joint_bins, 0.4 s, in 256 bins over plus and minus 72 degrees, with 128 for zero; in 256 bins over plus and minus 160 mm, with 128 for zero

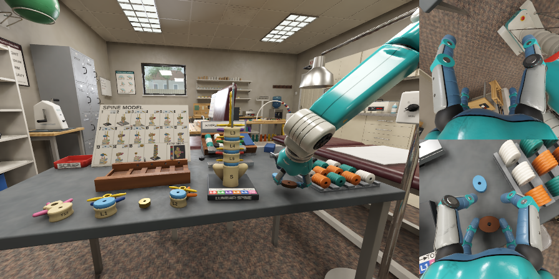R joints 95 80 -124 122 -144 68 85, 461 -466 46, 48 -47 -74, -87 -14 -48, 57, tips 0 -35 123, 35 0 123, 0 36 123, -35 0 123. L joints 98 77 -57 119 -62 104 -20, 361 259 307, 0 0 -100, 0 -100 0, 126, tips 0 73 123, 73 0 123, 0 -73 123, -73 0 123. Torso joints 342. Base. Head -27 11. Camera 161 -42 247, 88 -44 -19, -45 -89 0

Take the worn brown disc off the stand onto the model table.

124 125 128 125 125 127 131 85 128 128 128 128 128 128 128 128 128 128 128 128 128 128 128 128 128 128 128 255 128 128 128 128 128 128 128 128 128 128 128 128 128 128 128 128 128 128
